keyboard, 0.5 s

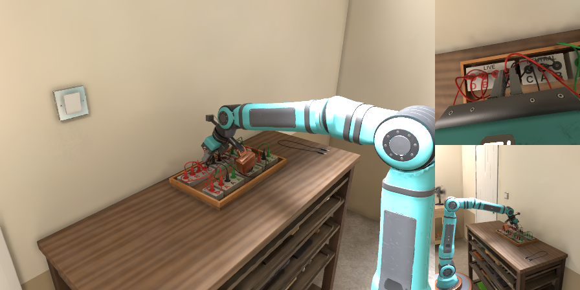R -48 551 1113, -43 84 33, 61 0 79, 11. Base. Camera 632, -1 41 91, 100 1 0

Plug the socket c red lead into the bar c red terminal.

> a1 f8 x11
